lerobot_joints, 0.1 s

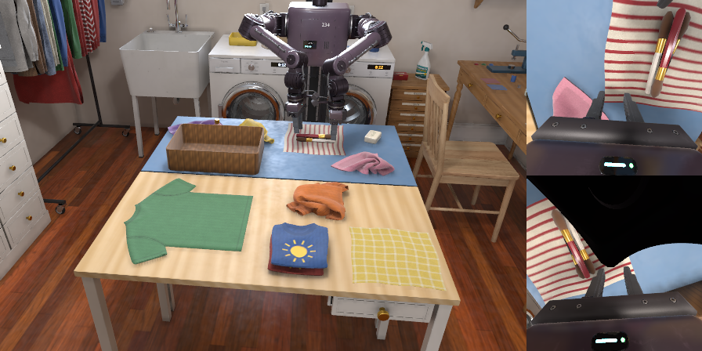R joints 101 15 -116 72 -65 19 76, 582 -64 94, 3 12 -99, 96 -29 -1, 34. L joints 99 7 -119 57 -71 22 53, 604 82 81, 0 0 -100, -100 -1 0, 34. Torso joints 703. Base. Camera 2268 -43 870, -85 -8 -51, -10 99 0
{"right_j1.pos": 101.5, "right_j2.pos": 15.0, "right_j3.pos": -115.6, "right_j4.pos": 71.6, "right_j5.pos": -64.7, "right_j6.pos": 19.5, "right_j7.pos": 76.2, "right_grip.pos": 31, "left_j1.pos": 99.0, "left_j2.pos": 6.8, "left_j3.pos": -118.9, "left_j4.pos": 57.3, "left_j5.pos": -70.8, "left_j6.pos": 21.9, "left_j7.pos": 52.7, "left_grip.pos": 31, "t1.pos": 703.5, "forward.pos": 0.0, "left.pos": 0.0, "turn_left.pos": 0.0}

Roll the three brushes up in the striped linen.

{"right_j1.pos": 99.7, "right_j2.pos": 9.4, "right_j3.pos": -119.2, "right_j4.pos": 64.7, "right_j5.pos": -64.2, "right_j6.pos": 21.9, "right_j7.pos": 68.5, "right_grip.pos": 28, "left_j1.pos": 97.2, "left_j2.pos": 6.5, "left_j3.pos": -119.3, "left_j4.pos": 56.4, "left_j5.pos": -69.6, "left_j6.pos": 21.1, "left_j7.pos": 52.6, "left_grip.pos": 29, "t1.pos": 703.5, "forward.pos": 0.0, "left.pos": 0.0, "turn_left.pos": 0.0}
